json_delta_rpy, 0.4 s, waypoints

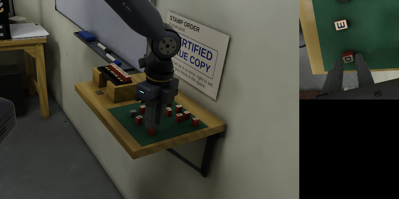R 197 -454 870, 0 0 -100, 77 -64 0, 23. Base. Camera -500 -464 1304, 88 3 -47, 9 -99 9

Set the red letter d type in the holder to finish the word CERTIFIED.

{"arm": {"position": {"x": -0.7, "y": 0.5, "z": -15.0}, "grip": 0.00}, "base": {"forward": 0.1, "left": 0.1, "turn_left": 0.0}}
